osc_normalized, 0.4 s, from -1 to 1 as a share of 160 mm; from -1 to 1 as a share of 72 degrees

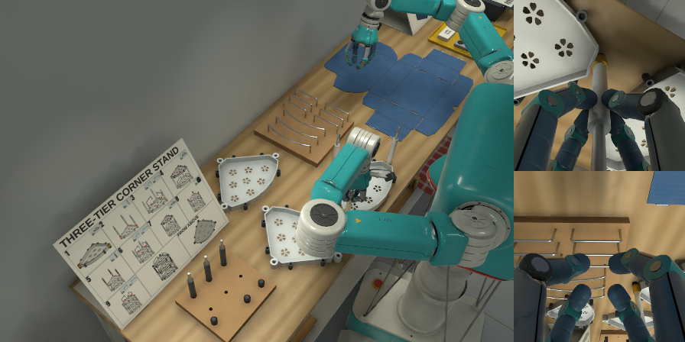R 478 -349 199, 6 30 -95, -57 79 22, 25, tips 0 -19 123, 19 0 123, 0 19 123, -19 0 123. L 331 114 126, 0 -1 -100, -85 52 0, 10, tips 0 12 122, 12 0 122, 0 -12 123, -12 0 123. Camera 202 988 1268, 27 -57 -77, -90 -43 0

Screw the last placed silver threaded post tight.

[0.000, 0.000, 0.000, 0.000, 0.000, 0.000, 0.60, 0.000, 0.000, 0.000, 0.000, 0.000, 0.000, 0.000, 0.000, 0.000, 0.000, 0.000, 0.000, -0.001, 0.001, -0.001, 0.000, 0.000, -0.604, 1.00, 0.000, 0.000, 0.000, 0.000, 0.000, 0.000, 0.000, 0.000, 0.000, 0.000, 0.000, 0.000]
